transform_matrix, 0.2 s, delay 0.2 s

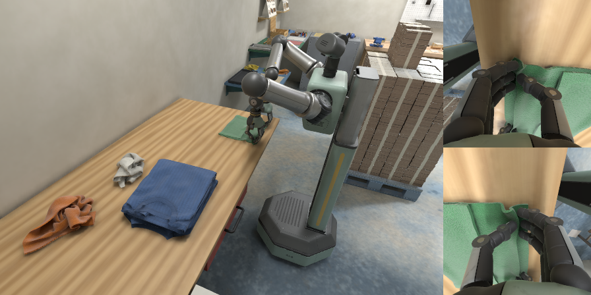R 353 -29 880, -6 -1 -100, -100 -2 6, 5, tips 0 -9 142, 23 9 146, 0 14 146, -23 9 145. L 354 177 880, -7 0 -100, 100 1 -7, 2, tips 0 8 142, 23 -7 145, 0 -12 146, -23 -9 146. Base. Camera 72 1392 1635, 31 -77 -55, -92 -39 3
right matrix: 0.019 -0.998 -0.064 0.353 -1.000 -0.019 -0.009 -0.029 0.008 0.064 -0.998 0.880; gripper: 0.005; thumb: 0.000 -0.009 0.142; index: 0.023 0.009 0.146; middle: 0.000 0.014 0.146; ring: -0.023 0.009 0.145
left matrix: -0.006 0.998 -0.068 0.354 1.000 0.006 0.002 0.177 0.003 -0.068 -0.998 0.880; gripper: 0.002; thumb: 0.000 0.008 0.142; index: 0.023 -0.007 0.145; middle: 0.000 -0.012 0.146; ring: -0.023 -0.009 0.146
base: 0.000 0.000 0.000

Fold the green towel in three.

right matrix: 0.018 -0.998 -0.061 0.359 -1.000 -0.018 -0.011 -0.030 0.010 0.062 -0.998 0.903; gripper: 0.000; thumb: 0.000 -0.002 0.139; index: 0.023 0.005 0.144; middle: 0.000 0.005 0.144; ring: -0.023 0.006 0.144
left matrix: -0.006 0.998 -0.067 0.361 1.000 0.006 0.002 0.177 0.002 -0.067 -0.998 0.903; gripper: 0.000; thumb: 0.000 0.001 0.140; index: 0.023 -0.004 0.144; middle: 0.000 -0.004 0.144; ring: -0.023 -0.006 0.144
